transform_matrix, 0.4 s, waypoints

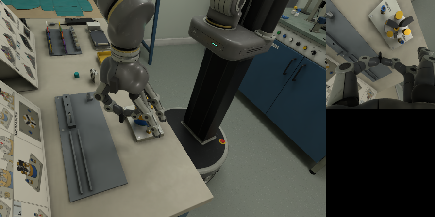R 641 234 946, -1 0 -100, -65 76 1, 3, tips 0 -15 158, 30 105 171, 0 11 160, -30 105 171. Base. Camera 841 601 1357, -51 -55 -66, -81 56 16
matrix: -0.759 -0.651 -0.009 0.641 -0.651 0.759 0.000 0.234 0.007 0.006 -1.000 0.946; gripper: 0.003; thumb: 0.000 -0.015 0.158; index: 0.030 0.105 0.171; middle: 0.000 0.011 0.160; ring: -0.030 0.105 0.171
base: 0.000 0.000 0.000

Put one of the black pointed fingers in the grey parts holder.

matrix: -0.818 -0.575 -0.001 0.691 -0.575 0.818 -0.001 0.240 0.001 0.000 -1.000 0.894; gripper: 0.000; thumb: 0.000 -0.008 0.154; index: 0.030 0.097 0.175; middle: 0.000 0.001 0.155; ring: -0.030 0.097 0.175
